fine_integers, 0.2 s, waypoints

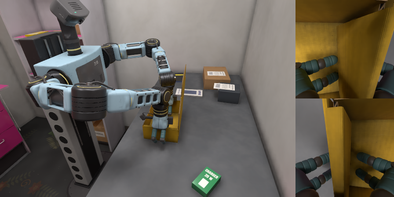R 468 -98 784, 1 -14 -99, -5 99 -14, 41, tips 19 -28 112, 19 29 113, -19 29 113, -19 -28 112. L 454 136 776, -1 15 -99, -5 99 15, 28, tips 18 25 110, 19 -20 107, -19 -19 107, -19 23 110. Base. Camera 623 -658 1342, -29 82 -50, 95 30 -7
46803,-9754,78401,-821,31253,-2174,4067,1852,-2771,11197,1857,2916,11314,-1857,2926,11324,-1857,-2793,11217,45398,13628,77621,782,-31292,-2304,2787,1844,2453,11005,1857,-1954,10697,-1857,-1879,10712,-1857,2337,10962,0,0,0

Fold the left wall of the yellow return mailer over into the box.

46720,-9527,81707,-827,31353,-1499,5148,1852,-2824,11252,1857,5394,11612,-1857,4903,11624,-1857,-2800,11235,45446,13598,79328,784,-31328,-1896,4155,1844,2853,11205,1857,-3413,11354,-1857,-3079,11312,-1857,3637,11463,-5,17,3
